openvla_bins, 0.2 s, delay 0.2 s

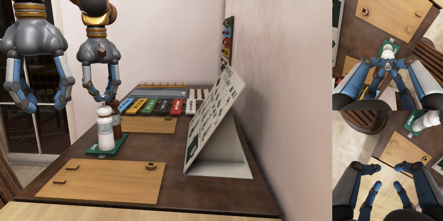R -282 -22 584, 1 95 30, 93 9 -34, 60, tips 0 -40 179, 40 0 179, 0 40 179, -40 0 179. L -206 -48 810, 1 95 30, -43 28 -86, 19, tips 0 20 178, 19 0 179, 0 -19 179, -19 0 178. Base. Camera 390, -1 -95 -30

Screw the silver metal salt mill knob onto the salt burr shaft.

128 128 128 128 128 128 78 128 128 128 128 128 128 128 128 128 128 128 128 128 128 128 127 115 123 6 128 128 128 128 128 128 128 128 128 128 128 128 128 128 128
